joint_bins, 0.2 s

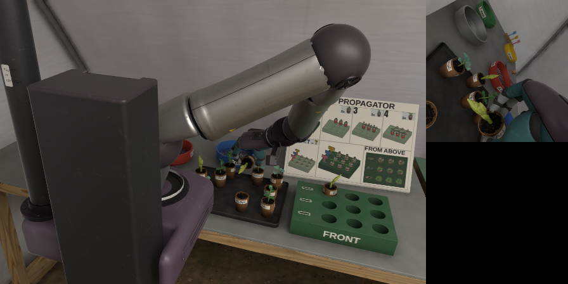R joints 80 60 53 110 12 36 -142, 459 -117 137, 43 10 -90, 12 98 17, 33, tips 15 22 124, 24 71 125, 6 70 125, -10 42 56, -22 41 51. Torso joints 754. Base. Camera -483 -274 662, 86 25 -44, 29 -96 3

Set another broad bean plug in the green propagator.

133 123 124 110 144 149 160 49 128 128 128 128 128 128 128 128 128 128 128 128 128 128 128 128 128 128 128
